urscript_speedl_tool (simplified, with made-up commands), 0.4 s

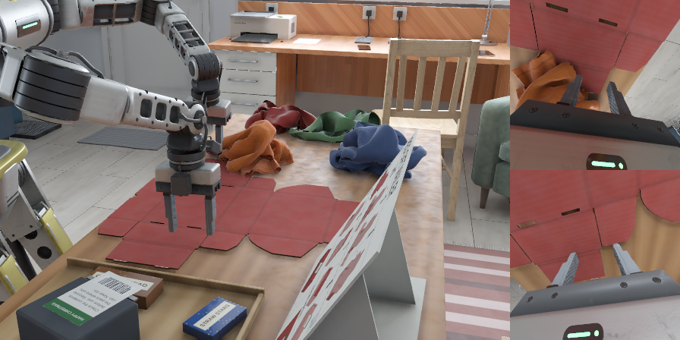R -117 491 996, 4 100 -4, 96 -5 -26, 64. L -115 465 1393, 0 99 16, -97 -4 26, 46. Base. Camera 534, 0 35 93, 100 -1 0

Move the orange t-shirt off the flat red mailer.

right: speedl(in_tool([0.049, -0.085, 0.016, 0.10, 0.14, 0.00]), a=5)
right: rq_move(70)
left: speedl(in_tool([-0.012, -0.182, 0.020, 0.08, -0.10, 0.00]), a=5)
left: rq_move(0)
set_base([0.000, 0.000, 0.000])
